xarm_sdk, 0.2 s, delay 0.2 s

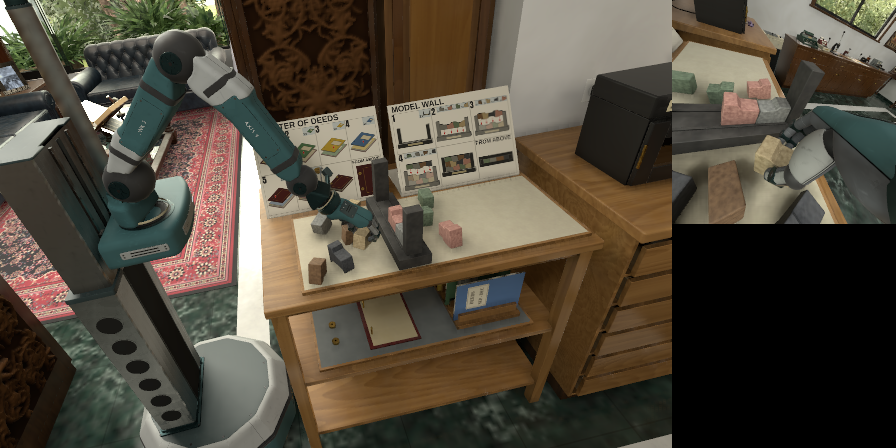R 601 -123 84, 22 27 -94, 75 -66 -2, 31, tips 15 20 125, 24 67 126, 6 66 126. Base. Camera 411 -934 733, 12 80 -59, 97 -22 -11
arm.set_servo_cartesian([601.3, -122.6, 84.1, -178.7, -20.4, 48.2])
arm.set_gripper_position(278)
arm.move_thumb(15.1, 20.1, 124.6)
arm.move_index(24.0, 66.7, 125.5)
arm.move_middle(6.2, 66.4, 126.0)
base.move(0.0, 0.0, 0.0)

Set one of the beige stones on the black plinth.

arm.set_servo_cartesian([601.0, -124.5, 47.3, -180.0, -27.5, 42.2])
arm.set_gripper_position(147)
arm.move_thumb(15.8, 32.0, 122.4)
arm.move_index(23.1, 62.0, 124.2)
arm.move_middle(6.2, 59.1, 123.5)
